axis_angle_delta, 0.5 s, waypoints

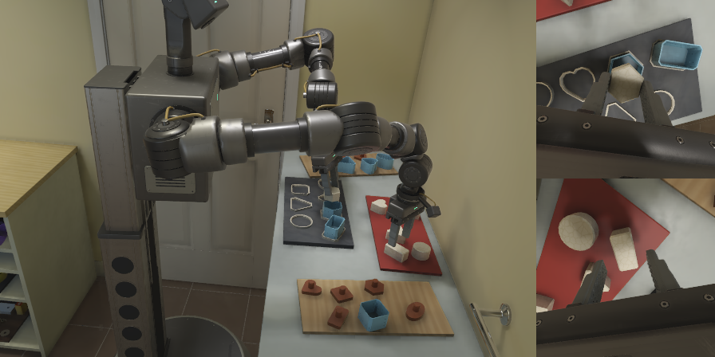R 644 -118 932, -1 0 -100, -76 -65 1, 54. L 482 74 969, 24 -15 -96, -55 -83 -1, 42. Base. Camera 233 -1112 1647, 4 88 -48, 100 -2 5

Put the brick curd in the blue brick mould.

right position: 0.1 0.0 -0.2; rotation: 0.22 -0.97 -0.06 0.5
left position: 0.4 -0.4 -0.4; rotation: -0.27 0.91 -0.31 0.7; gripper: 4.1
base: 0.0 0.0 0.0
